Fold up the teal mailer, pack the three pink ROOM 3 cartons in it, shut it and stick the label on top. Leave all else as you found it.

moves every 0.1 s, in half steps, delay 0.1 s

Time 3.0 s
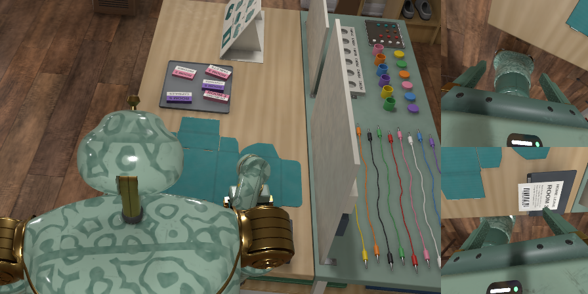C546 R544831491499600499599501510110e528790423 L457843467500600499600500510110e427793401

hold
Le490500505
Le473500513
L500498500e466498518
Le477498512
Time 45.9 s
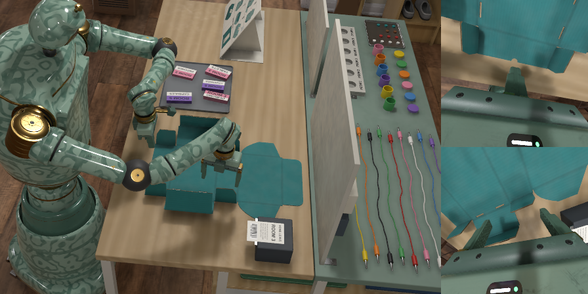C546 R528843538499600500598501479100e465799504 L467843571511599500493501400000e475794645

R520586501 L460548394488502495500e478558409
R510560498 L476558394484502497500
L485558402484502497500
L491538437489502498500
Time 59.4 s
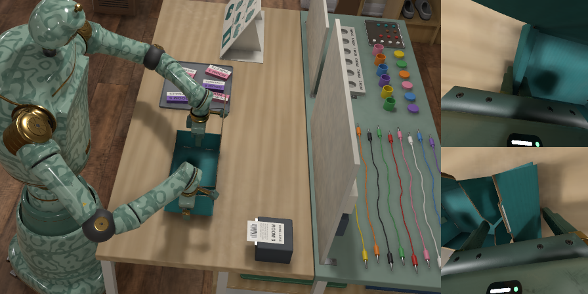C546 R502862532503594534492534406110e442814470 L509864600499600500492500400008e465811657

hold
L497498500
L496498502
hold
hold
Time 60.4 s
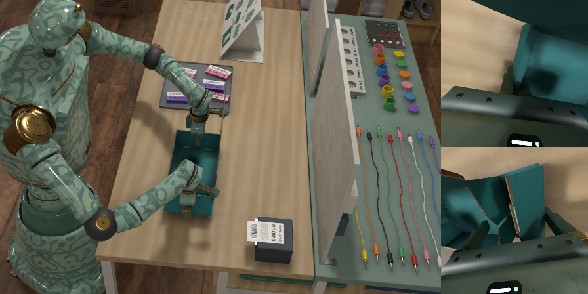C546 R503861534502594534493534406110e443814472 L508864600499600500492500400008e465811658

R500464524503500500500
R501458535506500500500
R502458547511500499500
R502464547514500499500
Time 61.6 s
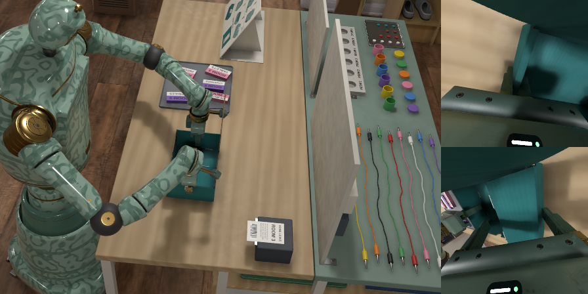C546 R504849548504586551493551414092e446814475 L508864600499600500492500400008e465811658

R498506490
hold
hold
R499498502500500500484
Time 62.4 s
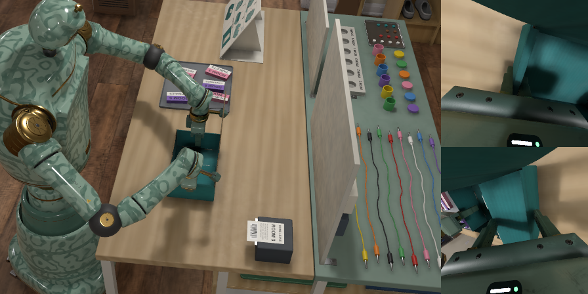C546 R504849547504587549493550413076e446814475 L508864600499600500492499400008e465811658

R500520500479500503500
R500526500466500502493
R498522499463500503500
R498520499463500503496
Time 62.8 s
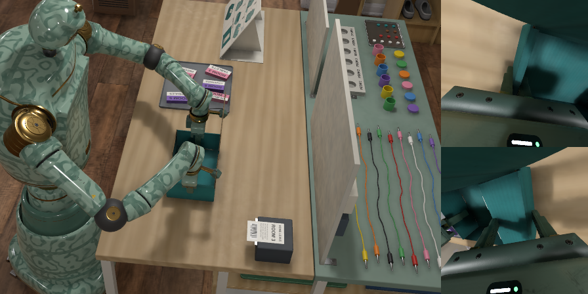C546 R504854547503594533492534406069e449812478 L508864600500600500492500400008e465811658

R498522496466500502500
R498526493469500502493
R499528489476500503500
R499526489483500501490
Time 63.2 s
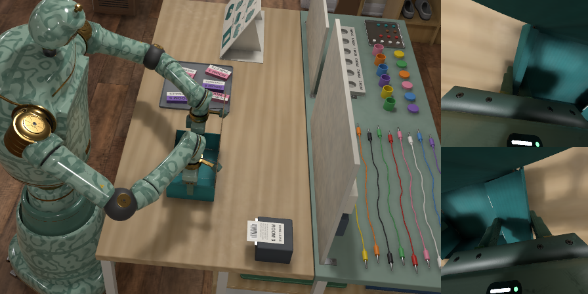C546 R504859546501599510492510401058e455808485 L508864600500600500492500400008e465811658

R499522486487500499488
R498518487492498501487
R496516486493500502500
R498512487494500500489
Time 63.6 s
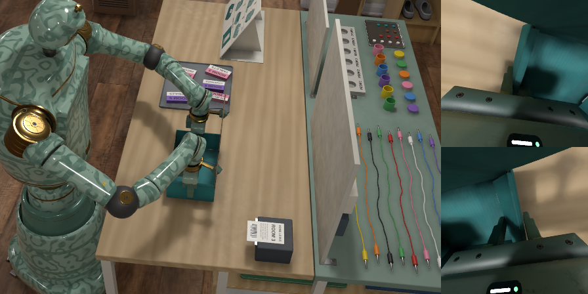C546 R503864543500600501492501400035e456809487 L508864600500600500492500400008e465811658

R498504490
R498500490500500500491
R499498492
hold
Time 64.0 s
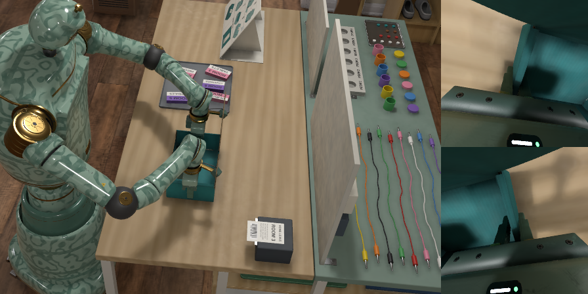C546 R503864541500600501492501400018e456809486 L508864600499600500492500400008e465811657

R500496497
R498498499498500499491
R498498499498500499491
R499498502500500500494
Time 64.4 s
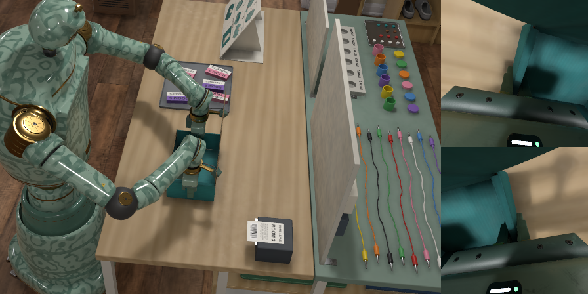C546 R503864541500600500492500400010e456809486 L508864600500600500492500400008e465811658

R500498500500500500495
hold
hold
hold
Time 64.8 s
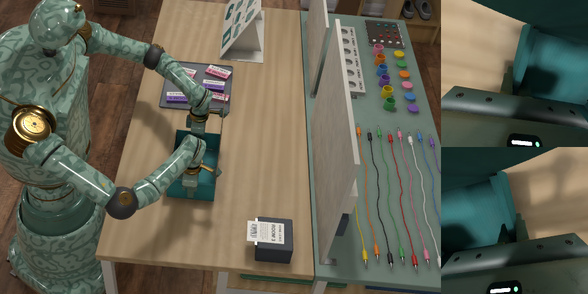C546 R503864541500600500492500400008e456809486 L508864600499600500492500400008e465811658

hold
hold
hold
hold
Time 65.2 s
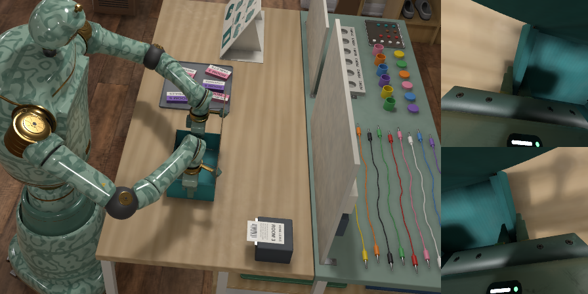C546 R503864541500600500492500400008e456809486 L508864600499600500492500400008e465811658

R498496496497500500500 L498498499504500498500
R497496492494500500500 L500496500507500498500
R498496490492500501500 L500496503513500498500
R498498490487498502500 L499498507515500498500
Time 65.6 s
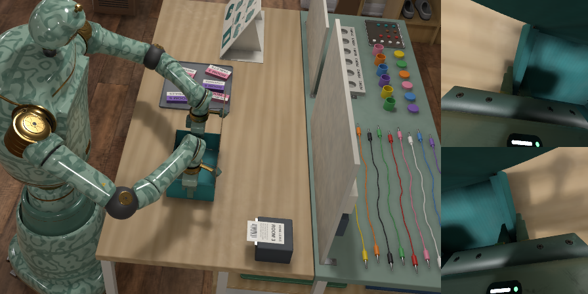C546 R503864540500600499492499400008e456808486 L508864600500600500492500400008e465811658

R498500490485498502500 L499500510518500497500
R498500490482500503500 L501502511521500497500
R499500489482500503500
hold
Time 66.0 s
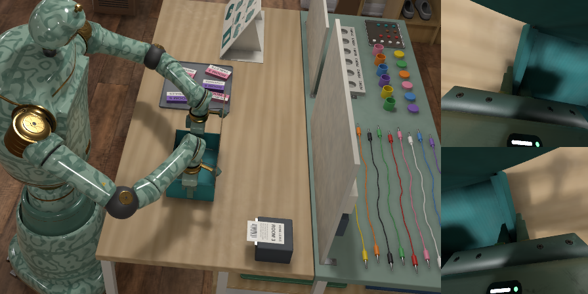C546 R503863540500600497492497400009e456808486 L508863600500600502492502400009e465810657

R499506492 L501508511
R499510492 L501512511
R498512490 L501514511
R498510490 L502512510
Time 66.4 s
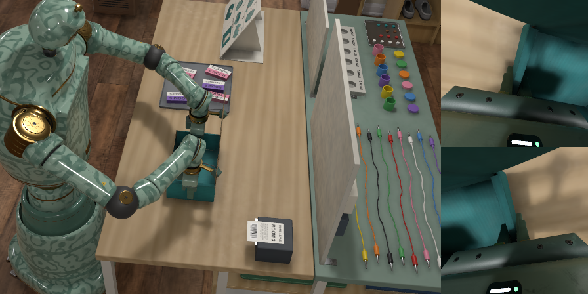C546 R503865540500600497492497400009e456808486 L508864600500600502492502400009e465811657

R498508490
L501512511
hold
hold
R500498494487500502500 L500502506514500499500
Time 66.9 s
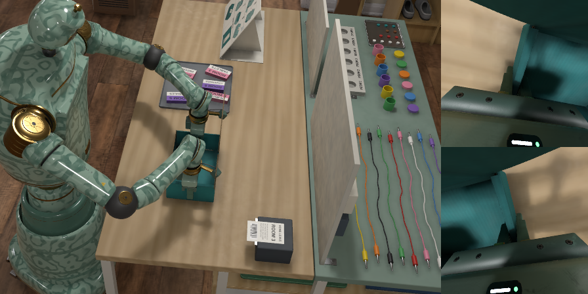C546 R503865540500600497492497400009e456808486 L508864600500600503492503400009e465811657

R498488499490500502526 L500492503510500501526
R500486500493500502500 L502490501508500499500
R499484502 L497486500507500498500
R498464499496500502500 L497464500
